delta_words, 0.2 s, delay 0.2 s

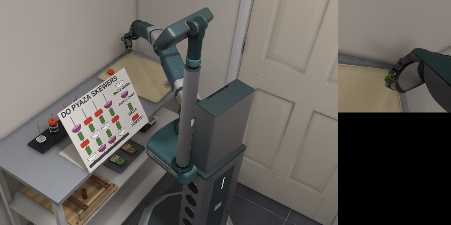R -172 1254 1965, 0 100 1, -40 -1 92, 10, tips 14 32 124, 21 60 126, 4 54 125. Base. Camera 1345, 3 66 75, 100 -5 0

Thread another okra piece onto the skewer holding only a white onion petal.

R left 51 up 27 near 86 ccw 7 close 10t502508498i499494498m501497499 B500500500
